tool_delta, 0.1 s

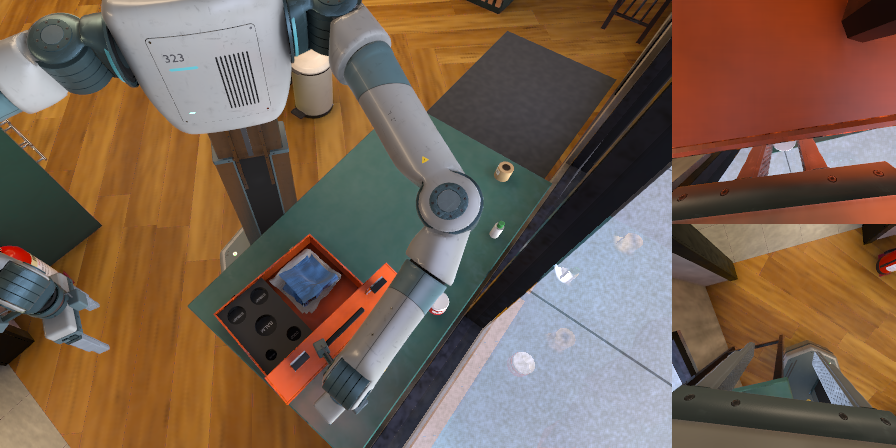R -561 921 255, 0 100 0, -46 0 89, 100. L 7 982 110, -2 100 2, 73 0 69, 35. Base. Camera 1103, -1 87 49, 100 1 0

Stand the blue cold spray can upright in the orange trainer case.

R500500500 L501505427499501501492 B500500500
